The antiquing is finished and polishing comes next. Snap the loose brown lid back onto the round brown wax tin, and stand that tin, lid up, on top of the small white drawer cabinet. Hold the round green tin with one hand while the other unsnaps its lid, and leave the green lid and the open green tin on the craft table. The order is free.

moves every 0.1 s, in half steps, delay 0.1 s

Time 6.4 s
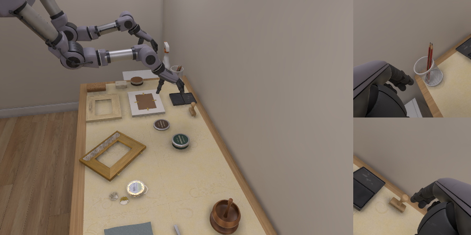C538 R501667512500600500597500526096t515488623i526605624m505606625r484606622l460602603e400615488 L463659606500600500403500474096t515512623i526395624m505394625r484394622l460398603e367622569

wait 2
Lr501511501l500502501
Lr504542494l505524507
Lr505563467l511553495
Lr503550447l512560467
Lr501521458l507537454
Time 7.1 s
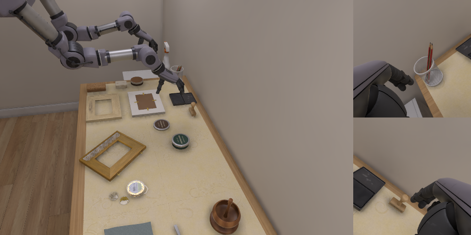C538 R501667512500600500597500526096t515488623i526605624m505606625r484606622l460602603e400615488 L463659606500600500403500474096t515512623i526395624m505394625r489451602l469440605e367622569

Lr500503480l501509466
Lr500501494l499498485
Lr500500495l500499494
Rm500498500
Rm500481499r501490501l500498501
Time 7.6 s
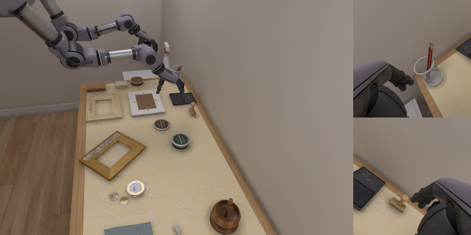C538 R501667512500600500597500526096t515488623i526605624m505606625r484606622l460602603e400615488 L463659606500600500403500474096t515512623i526395624m505394625r489461567l473462561e367622569

Rm500456485r504458494l505476507
Rm500445462r505437467l511447495
Ri500499500m500460457r503450447l512440467
Rm500483470r501479458l507463454
Rr500497480l501491466
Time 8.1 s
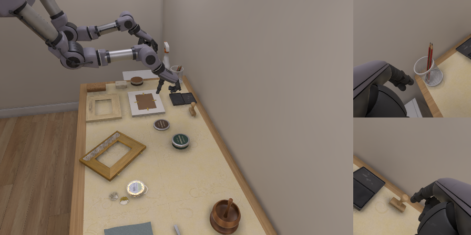C538 R501667512500600500597500526072t515488623i526604625m505545585r489540580l473539586e400615488 L463659606500600500403500474096t515512623i526395624m505394625r489460566l473462560e367622569

Ri500501500m500499494r500499493l499502485
Rm500500495r500500495l500501494
R499490489507498504500 L504498498500502500500
R497472469521496506500 L513498497500506500500
R497458453530494511500 L521496494500510500500
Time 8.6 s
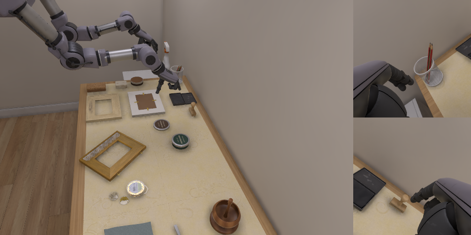C538 R501666511498600504596500527072t515488623i526605625m505544574r489540566l473538560e400615487 L464659606500600500403500475096t515512623i526395624m505394625r489460566l473462560e367622569

R497454451534494512500 L522496492500510500500
R497452453535494514500 L524494493500510500500
R495454452535492514500 L524494493500512500500
R495454449535492514500 L526494493500514500500
R494454451534492512500 L526494493500514500500
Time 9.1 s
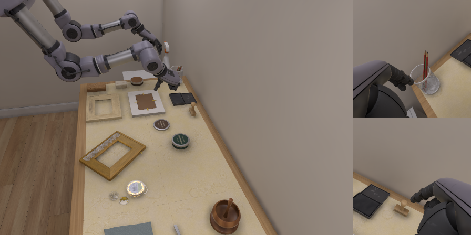C538 R500654500487594532595502533071t515488623i526605625m505544574r489540566l473538560e403618469 L470658605500600500401500485096t515512623i526395624m505394625r489460566l473462560e372619570

R494456451535494514500 L524494493500512500500
R495454452535494514500 L524494493500510500500
R495456452535492514500 L522496492500510500500
R495454452535492514500 L521494494500510500500
R497458453534494512500 L517496496500508500500
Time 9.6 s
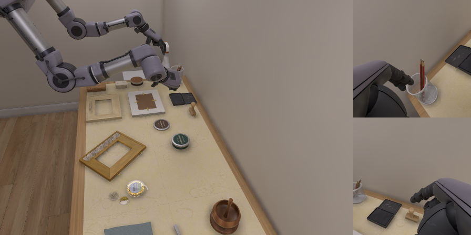C538 R497642488475578557592501539071t515488623i526605625m505544574r489540566l473538560e407616445 L476656603500600500400500496096t515512623i526395624m505394625r489460566l473462560e378616572

R496462458530494511500 L514496496500506500500
R497472469522496508500 L508498499500504500500
hold
hold
R499500502502500501500
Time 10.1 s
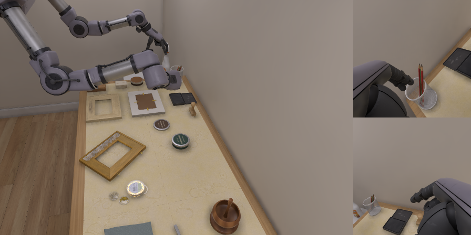C538 R496634481468565569591500542071t515488623i526605625m505544574r489540566l473538560e409610430 L479656602499600500400499500096t515512623i526395624m505394625r489460566l473462560e381615572

R500500500
hold
B500498500
B500493500
L501500498 B500485500
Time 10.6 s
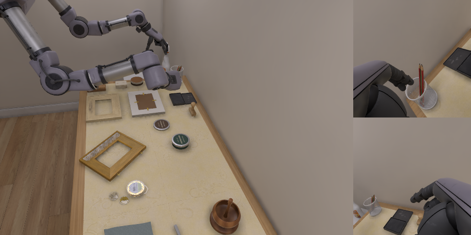C538 R496635481468564569591500542071t515488623i526605625m505544574r489540566l473538560e409610430 L479656602500600500400500499096t515512623i526395624m505394625r489460566l473462560e381615572

B500476500
B500468500
B500461500
B500454500
B500449500
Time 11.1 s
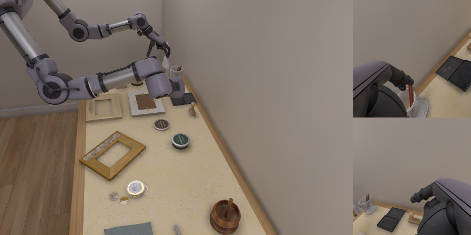C538 R500634466468564569591500542071t515488623i526605625m505544574r489540566l473538560e413610418 L483656587500600500400500500096t515512623i526395624m505394625r489460566l473462560e385615559

B500443501
B500437501
B500434500
B500430500
B500428500
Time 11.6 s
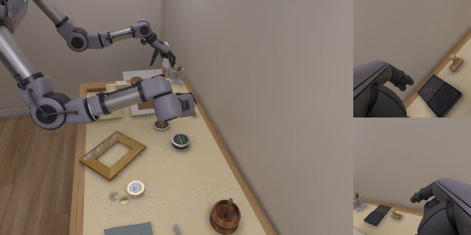C538 R509635436467564569591500542071t515488623i526605625m505544574r489540566l473538560e421610389 L491656557500600500400500499096t515512623i526395624m505394625r489460566l473462560e393615530

B500425500
B500426500
B500426500
B500427501
B500427501
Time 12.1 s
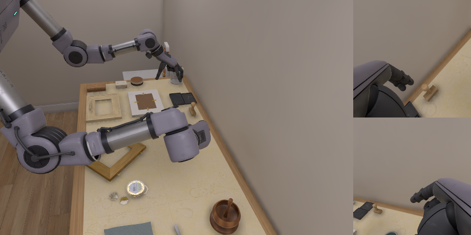C538 R519635399467564570591500542071t515488623i526605625m505544574r489540566l473538560e430610352 L501656520500600500400500499096t515512623i526395624m505394625r489460566l473462560e402615493

B500432500
B500434500
B500437500
B500444500
B500449500
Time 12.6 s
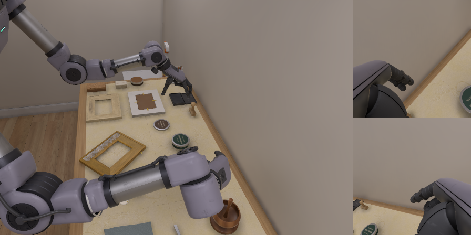C538 R528634365467564569590500543071t515488623i526605625m505544574r489540566l473538560e440610317 L510656486500600500400500499096t515512623i526395624m505394625r489460566l473462560e412615459

B500455500
B500462500
B500469500
B500477500
B500485500
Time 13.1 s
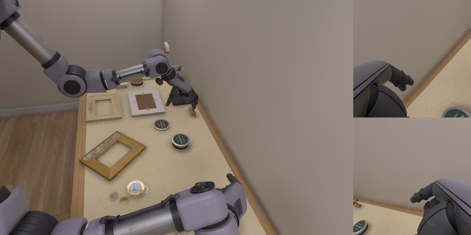C538 R533634346467564569590500543071t515488623i526605625m505544574r489540566l473538560e446610296 L515656466500600500400500499096t515512623i526395624m505394625r489460566l473462560e418615438

B500493500
hold
hold
hold
hold
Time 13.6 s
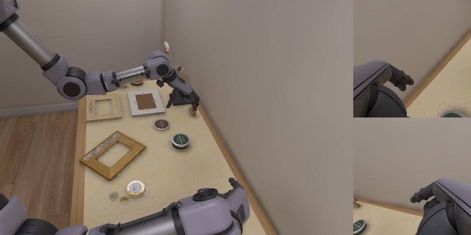C538 R534634343467564569590500543071t515488623i526605625m505544574r489540566l473538560e447610292 L516656464500600500400500499096t515512623i526395624m505394625r489460566l473462560e419615434

hold
R500506500e500506500 L500506500e500506500
R500520500e500520500 L500520500e500520500
R500536500e500536500 L500536500e500536500
R500548500e500544500 L500548500e500544500
R500558500e500546503 L500558500e500546500
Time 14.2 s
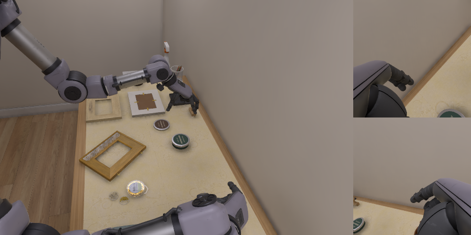C538 R534640343467564569590500543071t515488623i526605625m505544574r489540566l473538560e447614292 L516661464500600500400500499096t515512623i526395624m505394625r489460566l473462560e419618434

R500552500e499544502 L500552500e498544499
R500544500e500544500 L500544500e500544500
R500540500e500544500 L500540500e500544500
R500544500e500544500 L500544500e500544500
R500542500e500542500 L500542500e500542500
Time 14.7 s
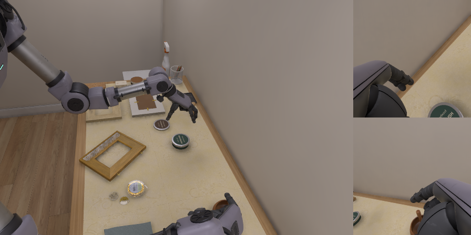C538 R534653343467564569590500543071t515488623i526605625m505544574r489540566l473538560e447625293 L516674464500600500400500499096t515512623i526395624m505394625r489460566l473462560e418630434

R500540500e500542500 L500540500e500542500
R500532500e500542497 L500532500e500544500
R500518500e501528496 L500518500e500530500
hold
hold
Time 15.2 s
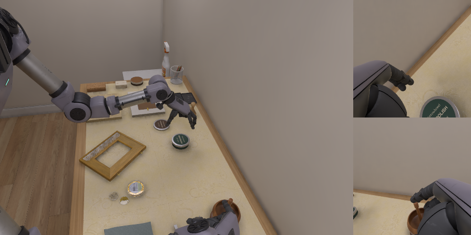C538 R534660343467564569590500543071t515488623i526605625m505544574r489540566l473538560e447636292 L516682464500600500400500499096t515512623i526395624m505394625r489460566l473462560e419640434

R500500500 L500500500
hold
Lt500499500i500501500m500501500
L503520497t500498500
L504544493t500498501i500502501m500502500
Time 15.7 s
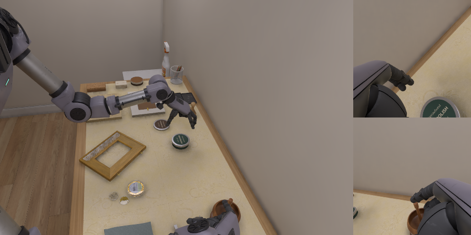C538 R534660343467564569590500543071t515488623i526605625m505544574r489540566l473538560e447636292 L516682464500600500400500499096t515511623i526396625m505394625r489460566l473462560e419640434

L505562488500500497500i500501500
L505566488
L502560491
L501546496i500499500
L500532500
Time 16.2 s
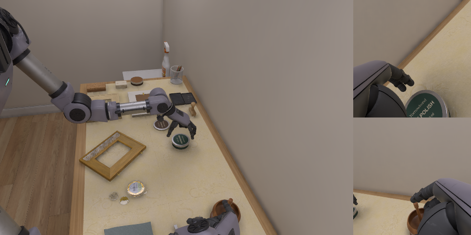C538 R534660343467564569590500543071t515488623i526605625m505544574r489540566l473538560e447636292 L517697461500600500400500499096t515510624i526397625m505396625r489460566l473462560e419640433

L500526500
L500518500
hold
hold
hold
hold
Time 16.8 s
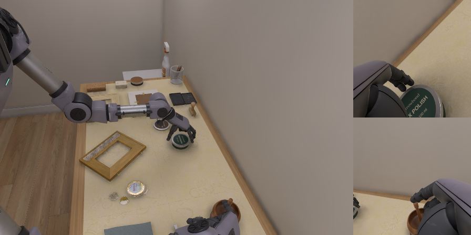C538 R534660343467564569590500543071t515488623i526605625m505544574r489540566l473538560e447636292 L517701461501600500400501499096t515510624i526396625m505396625r489460566l473462560e419640433

R501500508502500501500 Lt500496501i500504501m500502500
R500502518503500503500 Lt500492501i499508501m500506500
R501504527506500505500 Lt500489500i499510500m500509500
R502504530506502505500 Lt500489500i499510500m500510500
R502504533507502504500 Lt500496500i500496500m500511500
R501504537507500504500 Li500501500m500501500
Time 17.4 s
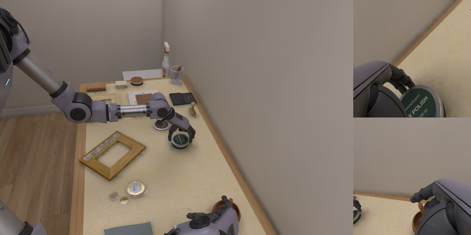C538 R534661348466561572591501542071t515488623i526605625m505544574r489540566l473538560e448637296 L517701461501600500400501499082t515501624i525405625m505404625r489460566l473462560e419640433

R501504540508500506500 Lt500485501i499508500m500504500r500500498l500500498
R503504541509502508500 Lt501471500i499515501m500510500r500500497
R503506541511502506500 Lt502463498i499517501m500516499r500500497l500500497
R501506542509500505500 L500496500t502465497r500500497
R501504542508500506500 L500480500t503466497i499518500m500517498r500500497l500500498
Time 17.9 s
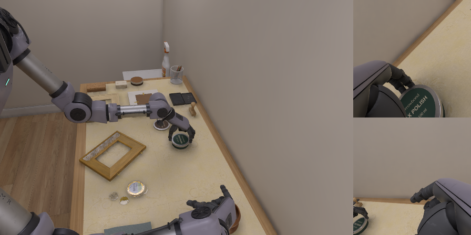C538 R534662359463553577591502542071t515488623i526605625m505544574r489540566l473538560e449638303 L517701461501600500400501499079t514499625i525405625m505405625r489460564l473462558e419640433

R503504544509502508500 L502464501r500500497l500500498
R503506541509502508500 L502450501i499519501r500500497l500500498
R501506542509502505500 L501440498500502500500
R501504542509500505500 L503430487500510497500m500516499r500499497l500499498
R503504544508500506500 L505424475497518495500
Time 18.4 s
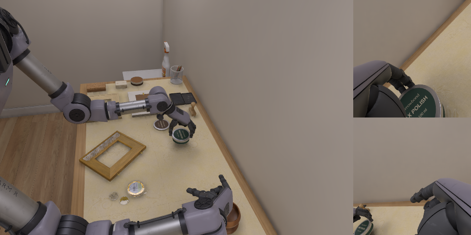C538 R535663370461544581591504541071t515488623i526605625m505544574r489540566l473538560e450638311 L517692461501600500400501500078t514499625i525405625m505405625r489460559l473462555e418641432

R504504542508502506500 L508440462494526492500
R501506542509502508500 L511460455492532491500r500499499l500499498
R500506541511502506500 L509476451489536491500
R501506542509502505500 L509478451490536490500
R503506544508502506500 L510478454490534490500r500499499l500499499
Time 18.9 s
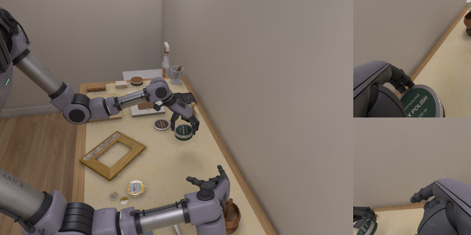C538 R535664381459535584591506541071t515488623i526605625m505544574r489540566l473538560e452638319 L519678451507600494403509523078t514498625i525405626m505405625r488458556l472461552e419640432

R500506544509500508500 L512478450490536490500
R501504540508500506500 L512478453492536491500
R502502538509502505500 L511478452492534491500
R502504535507502504500 L511478449490536490500
R500506531506500505500 L511480452490536490500
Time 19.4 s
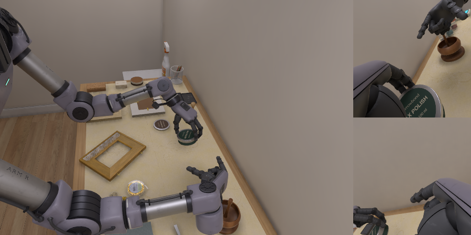C538 R535664392459526587591508541071t515488623i526605625m505544574r489540566l473538560e454636326 L522673439513598484416519551078t514498625i525405626m505405625r488457555l472460551e422638432

R501502527506500505500 L512480453490534490500
R502502523505502504500 L512478453490534490500
R502504520503502503500 L510480454492532491500t504467497
R502502517503500503500 L509482461492530494500
R501500511 L506488474494518495500
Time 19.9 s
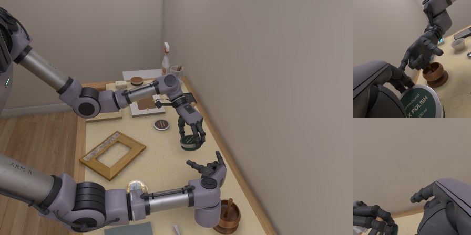C538 R536665399458520589591509541071t515488623i526605625m505544574r489540566l473538560e456634330 L525668426515595473438530572078t515499625i525405626m505405625r488457555l472460551e429633433

R500500503 L502494491497506497500
hold
hold
hold
hold
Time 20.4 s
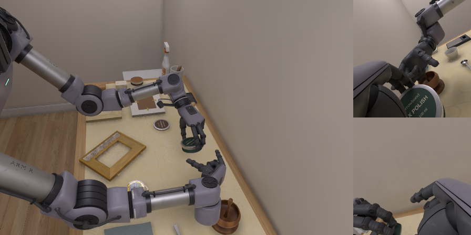C538 R536665400458519589591510541071t515488623i526605625m505544574r489540566l473538560e457633331 L525666422515594469444534576078t516499625i525405626m505406625r488457555l472460551e431631433

R490508525500500497500t500502501i500498501
R479516550502498494500t500508502i499492502m500500499r500500499l500500499
R474522564502498494500t500502501i500498501m500500499
R476522558t500499500i500502500m500500501r500501500
R478518546m500500501r500500501
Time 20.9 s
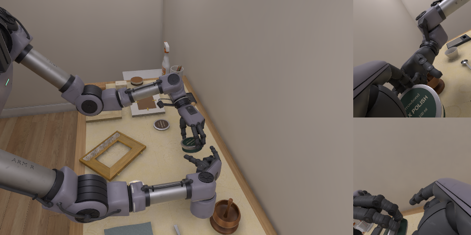C538 R532668408458519589591506542064t515492624i525600626m505544574r489540566l473538559e456633336 L525666422514594469444534576078t516499625i525405626m505406625r488457555l472460551e431631433

R482516537l500500501
R485514531
R488510527
R492506516
R498502506
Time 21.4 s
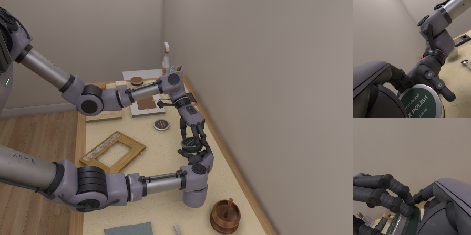C538 R528672418458519589591506542068t515489623i526602626m505544575r489540567l473538560e454633342 L525666422515594469444534576078t516499625i525405626m505406625r488457555l472460551e431631433

hold
hold
Rt500504501i500499500
Rt500508501i500496500 Lt501467497
Rt500511501i499494500
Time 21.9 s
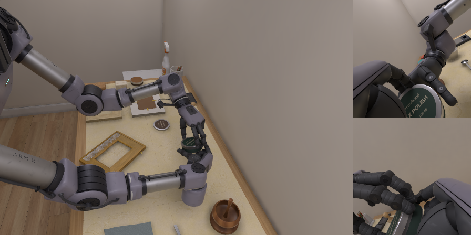C538 R527672419458520589591506542065t515492624i525599626m505544575r489540567l473538560e454633342 L525666422515594469444534576078t516499625i525405626m505406625r488457555l472460551e431631433

Rt500511500i500494499
Rt500510500
R500500500t500497500i500495499
Rt500505500i500497500m500500499r500500499l500500499
Rt501519500i499485501m500500497r500500497l500500498
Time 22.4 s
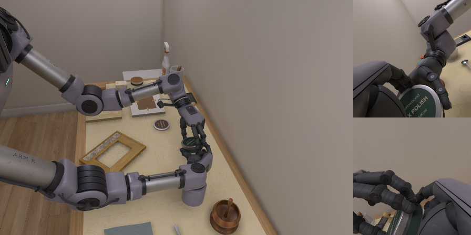C538 R527672419458520589591506542053t515500625i525591626m505544575r489540567l473538560e453633342 L525666422515594469444534576078t514499624i525405626m505405625r488457555l472460551e431631433

Rt502533497i498474499l500500497
Rt502534497i497469498m500500497r500500497 Lt504467498
Rt503534496i497468496m500500497r500500497l500500498 L500498500
Rm500500497r500500497l500500498 L499494502
Rt505534496m500500497r500500497l500500498 L497490503
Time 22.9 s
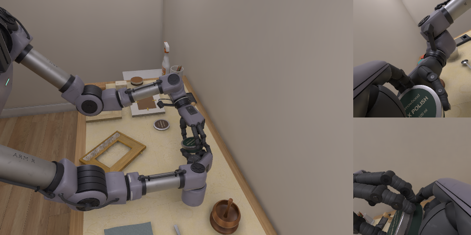C538 R527672419458520589591506542048t513504624i524590626m505544570r489540562l473538556e453633342 L525666422515594469444534576078t514499625i525406626m505406625r488457555l472460551e431631433

Rm500500497r500500497l500500498 L499486504
L498484506
Rt506534496m500500497r500501497l500501498 L496482507
L494476508
L494468511
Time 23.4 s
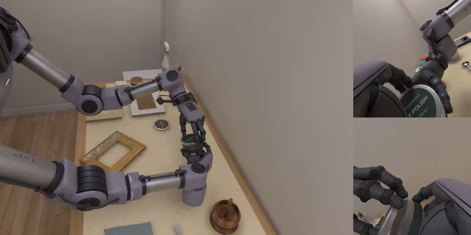C538 R527672419458520589591506542048t513504624i524591626m505544565r488541557l473538553e453633342 L525662423515594469444534576078t515499625i525406626m505406625r488457555l472460551e431631434

Rm500501498r500501499l500501498 L494466511
L496478507
L499492502
hold
hold
L477506512509502505500
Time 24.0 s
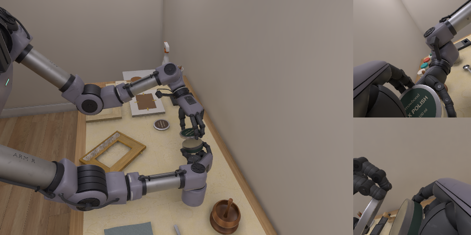C538 R527672419458520589591506542049t513504624i524591626m505545563r488542556l472539551e453633342 L524657425515594469444534576078t515499625i525406626m505406625r488457555l472460551e431631435

L451514522515506510500
L428522531523508513500
Rt507534496i497468496r500501500l500501500 L417524535526508516500
L414532536527508517500
L418544534527508517500
